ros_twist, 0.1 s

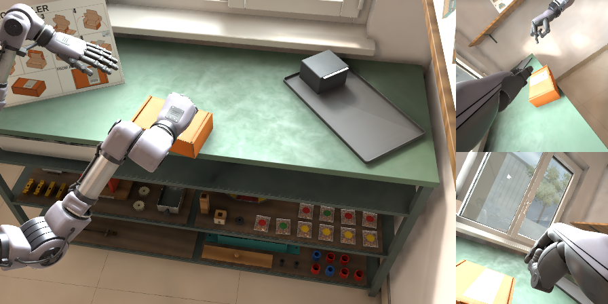R 748 -148 1027, 48 47 -74, 73 25 64, 0, tips 21 44 80, 20 47 124, 5 43 74, -11 40 66, -27 37 60. L 637 179 991, 12 -13 -99, -66 73 -17, 29, tips 56 -104 74, 30 -143 97, 5 -154 102, -20 -145 97, -44 -122 85. Base. Camera 302 -908 1866, 41 51 -76, 77 -64 -2

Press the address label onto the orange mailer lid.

right_twist: {linear: {x: 0.000, y: 0.000, z: 0.000}, angular: {x: 0.00, y: 0.00, z: 0.00}}
right_gripper: {position: 0.000}
right_thumb: {thumb_x: 0.000, thumb_y: 0.000, thumb_z: 0.000}
right_index: {index_x: 0.000, index_y: 0.000, index_z: 0.000}
right_middle: {middle_x: 0.000, middle_y: 0.000, middle_z: 0.000}
right_ring: {ring_x: 0.000, ring_y: 0.000, ring_z: 0.000}
right_little: {little_x: 0.000, little_y: 0.000, little_z: 0.000}
left_twist: {linear: {x: 0.000, y: 0.000, z: 0.000}, angular: {x: 0.00, y: 0.00, z: 0.00}}
left_gripper: {position: 0.029}
left_thumb: {thumb_x: 0.000, thumb_y: 0.000, thumb_z: 0.000}
left_index: {index_x: 0.000, index_y: 0.000, index_z: 0.000}
left_middle: {middle_x: 0.000, middle_y: 0.000, middle_z: 0.000}
left_ring: {ring_x: 0.000, ring_y: 0.000, ring_z: 0.000}
left_little: {little_x: 0.000, little_y: 0.000, little_z: 0.000}
cmd_vel: {linear: {x: 0.000, y: 0.000}, angular: {z: 0.00}}
